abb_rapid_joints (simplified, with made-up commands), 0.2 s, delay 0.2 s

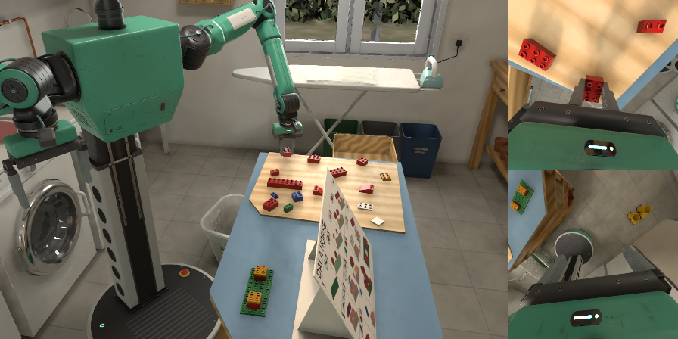R joints 123 73 -108 122 -74 97 -132, 445 -367 413, 0 0 -100, 0 -100 0, 110. L joints 52 105 -107 118 -112 39 -13, 213 573 46, -1 0 -100, -59 -81 0, 31. Torso joints 780. Base. Camera 1193 -569 840, -62 60 -50, 71 71 -2
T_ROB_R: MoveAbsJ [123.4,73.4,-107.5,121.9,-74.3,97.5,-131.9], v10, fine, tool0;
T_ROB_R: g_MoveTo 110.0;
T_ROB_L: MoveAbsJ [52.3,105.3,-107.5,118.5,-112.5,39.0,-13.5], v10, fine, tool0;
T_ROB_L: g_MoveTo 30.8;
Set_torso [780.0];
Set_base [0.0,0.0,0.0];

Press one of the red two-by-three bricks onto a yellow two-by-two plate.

T_ROB_R: MoveAbsJ [123.4,73.2,-107.6,121.8,-74.3,97.4,-131.9], v10, fine, tool0;
T_ROB_L: MoveAbsJ [54.3,100.8,-100.2,126.8,-115.6,51.0,-2.4], v400, fine, tool0;
T_ROB_L: g_MoveTo 1.0;
Set_base [0.0,0.1,0.0];
